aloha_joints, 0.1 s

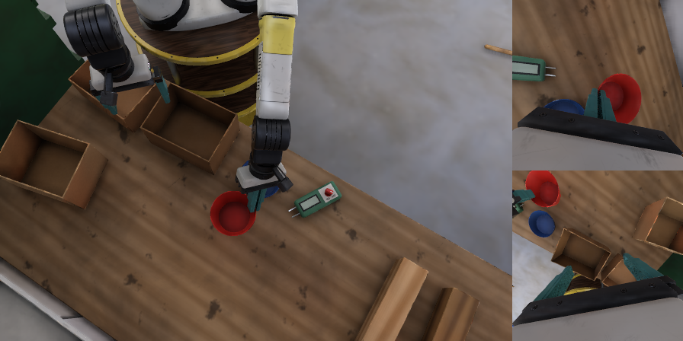R joints -6 12 -5 85 -8 83 2, 555 -202 321, 0 0 -100, 0 -100 0, 110. L joints -7 46 5 72 -2 40 18, 801 1 109, 36 -24 -90, 9 -95 29, 4. Camera 1032 -27 1161, -29 5 -95, 23 97 -2
[-0.123, 0.800, 0.088, 1.263, -0.043, 0.698, 0.312, 0.04, -0.096, 0.213, -0.084, 1.478, -0.143, 1.454, 0.031, 1.00]

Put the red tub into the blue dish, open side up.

[-0.081, 0.721, 0.102, 1.382, -0.034, 0.660, 0.280, 0.01, -0.096, 0.212, -0.084, 1.479, -0.143, 1.454, 0.031, 1.00]
